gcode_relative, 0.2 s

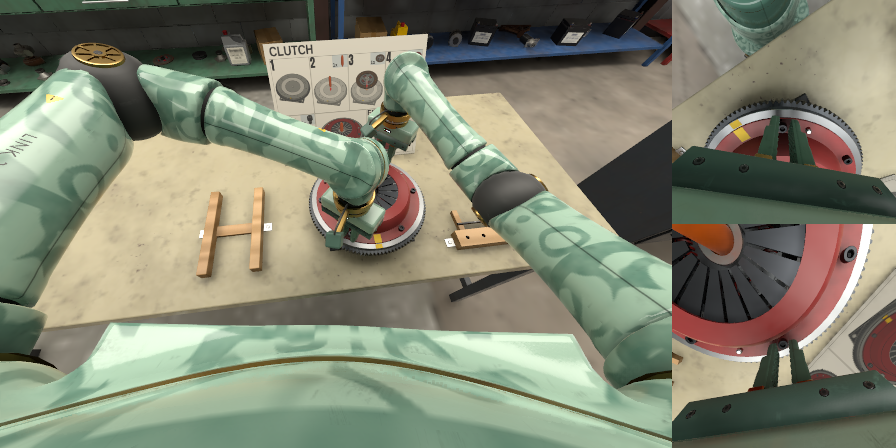R 584 -118 82, 0 1 -100, 57 82 1, 15. L 354 -24 82, 0 -1 -100, 57 82 0, 15. Base. Camera 128 1 528, 49 1 -87, 2 -100 0

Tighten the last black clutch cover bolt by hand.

T1 G91 G1 X0.4 Y3.3 Z-0.4 A-0.5 B-0.1 C25.5 S25.7
T2 G91 G1 X-1.0 Y-3.2 Z0.2 A0.0 B0.0 C25.5 S15.9
